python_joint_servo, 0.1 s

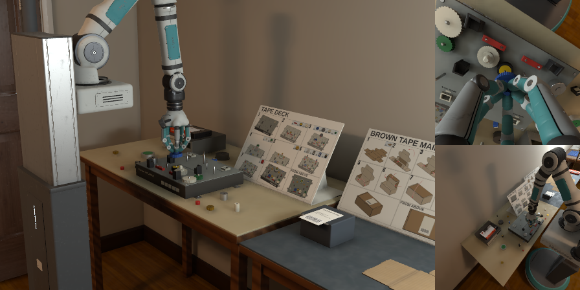R joints 7 34 139 -3 7 -67, 375 -38 932, 0 -1 -100, 45 89 -1, 12, tips 0 -13 144, 14 -5 145, 9 11 145, -8 11 145, -14 -5 145. Torso joints 843. Base. Camera -732 -1683 1484, 60 76 -26, 78 -62 0
arm.servo_j([0.119, 0.594, 2.429, -0.049, 0.116, -1.175])
arm.gripper.move(0.012)
arm.move_thumb(0.000, -0.013, 0.144)
arm.move_index(0.014, -0.005, 0.145)
arm.move_middle(0.009, 0.011, 0.145)
arm.move_ring(-0.008, 0.011, 0.145)
arm.move_little(-0.014, -0.005, 0.145)
torso.move(0.843)
base.move(0.000, 0.000, 0.000)

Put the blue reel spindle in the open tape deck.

arm.servo_j([0.050, 0.610, 2.452, -0.013, 0.080, -1.143])
arm.gripper.move(0.000)
arm.move_thumb(0.000, -0.007, 0.141)
arm.move_index(0.002, -0.001, 0.139)
arm.move_middle(0.002, 0.003, 0.138)
arm.move_ring(-0.001, 0.002, 0.139)
arm.move_little(-0.003, -0.001, 0.139)
